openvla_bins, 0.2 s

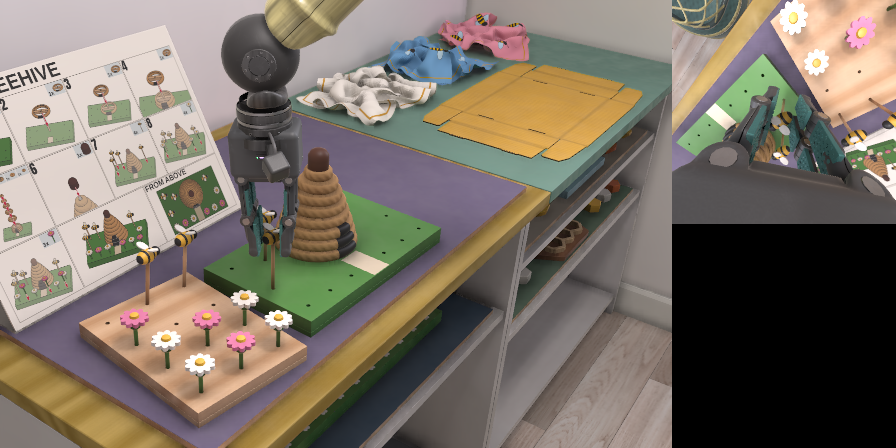R -80 13 1048, 1 87 49, -100 -2 6, 25. Camera 1414, 5 -87 -49

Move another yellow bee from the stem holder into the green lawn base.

128 134 131 128 128 128 32
